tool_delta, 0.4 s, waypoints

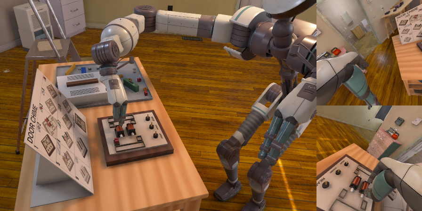R -121 633 815, 0 100 0, 30 0 -95, 10, tips 21 36 153, 23 80 155, 9 55 93. L 324 438 494, 0 100 0, 72 0 70, 119, tips 22 14 152, 30 -130 154, 6 -130 154. Base. Camera 732, 3 57 82, 100 -5 0

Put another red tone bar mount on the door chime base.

R564344498500501488501t500499500i500500500m500500500 L500500500500500500500 B500500500
